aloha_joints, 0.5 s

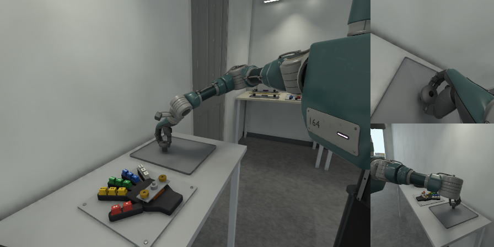R joints 67 79 -87 109 38 -69 91, 504 -427 56, 3 -3 -100, 70 -71 4, 44, tips 15 16 124, 24 75 125, 6 75 125, -10 40 64, -21 39 58. Torso joints 722. Base. Camera 385 355 407, 2 -95 -31, -100 -1 -3
[1.177, 1.376, -1.510, 1.896, 0.664, -1.205, 1.580, 0.46, 0.015, 0.016, 0.124, 0.024, 0.075, 0.125, 0.006, 0.075, 0.125, -0.010, 0.040, 0.064, -0.021, 0.039, 0.058, 0.722, 0.000, 0.000, 0.000]

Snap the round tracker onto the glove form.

[1.340, 1.295, -1.461, 2.071, 0.769, -1.515, 1.615, 0.30, 0.021, 0.064, 0.105, 0.021, 0.048, 0.117, 0.006, 0.050, 0.115, -0.010, 0.040, 0.059, -0.021, 0.040, 0.054, 0.722, 0.000, 0.000, 0.000]
